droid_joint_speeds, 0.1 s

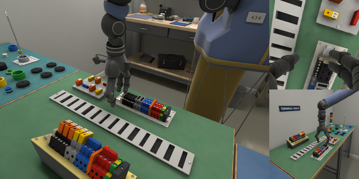R joints -22 113 4 121 -64 10 -46, 522 -581 60, -4 2 -100, -99 10 4, 68, tips 0 -46 177, 15 45 178, -15 46 176. Torso joints 631. Camera 983 -429 418, -81 -15 -56, -21 98 5

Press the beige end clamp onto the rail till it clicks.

[0.55, -0.01, -0.19, 0.07, -0.25, 0.23, 0.10, 0.66, 0.000, 0.080, 0.000, 0.000, -0.070, 0.010, 0.000, -0.071, -0.004, 0.001]
